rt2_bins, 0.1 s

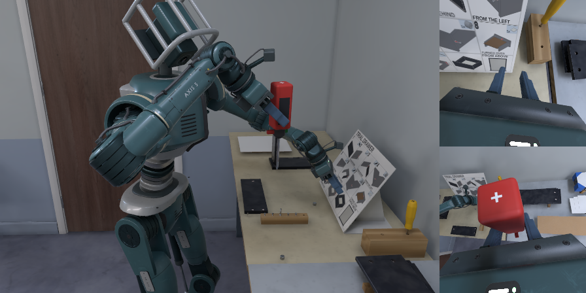R 429 -190 554, 58 42 -70, 58 -81 0, 42. L 566 250 176, 60 7 -80, 15 -99 2, 32. Base. Camera 617 -1070 829, -33 87 -36, 93 36 -1

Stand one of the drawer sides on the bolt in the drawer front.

0 128 128 128 128 128 128 181 126 133 131 127 129 142 181 128 128 128
